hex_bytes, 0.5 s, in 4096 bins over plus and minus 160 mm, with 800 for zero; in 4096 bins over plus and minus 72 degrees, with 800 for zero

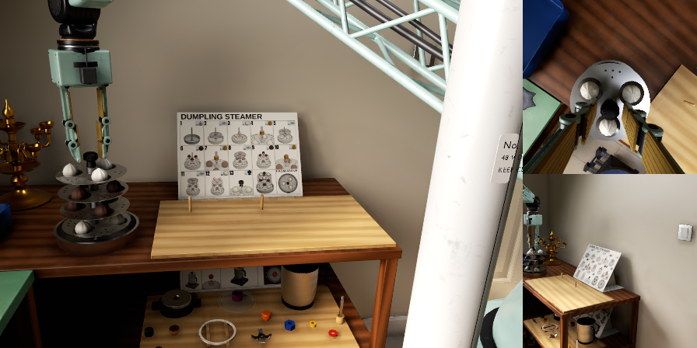R -418 300 1029, 0 100 0, 80 0 60, 46. Camera 546, 1 32 95, 100 -3 0

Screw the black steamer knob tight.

800800800800801804E22
